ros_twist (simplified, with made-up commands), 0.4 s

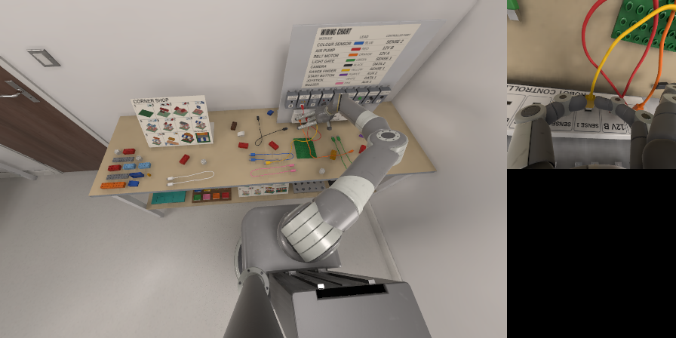R 785 -316 75, 42 7 -91, -13 99 2, 11, tips 0 -20 157, 30 124 158, 0 14 159, -30 126 155. Base. Head -4 62. Camera 4 151 924, 47 -3 -88, -7 -100 0

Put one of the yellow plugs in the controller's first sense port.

twist: {linear: {x: 0.004, y: -0.001, z: 0.002}, angular: {x: 0.00, y: 0.00, z: 0.00}}
gripper: {position: 0.000}
thumb: {thumb_x: 0.000, thumb_y: 0.000, thumb_z: 0.000}
index: {index_x: 0.000, index_y: 0.000, index_z: 0.000}
middle: {middle_x: 0.000, middle_y: 0.000, middle_z: 0.000}
ring: {ring_x: 0.000, ring_y: 0.000, ring_z: 0.000}
cmd_vel: {linear: {x: 0.000, y: 0.000}, angular: {z: 0.000}}
head: {pan: 0.00, tilt: 0.00}
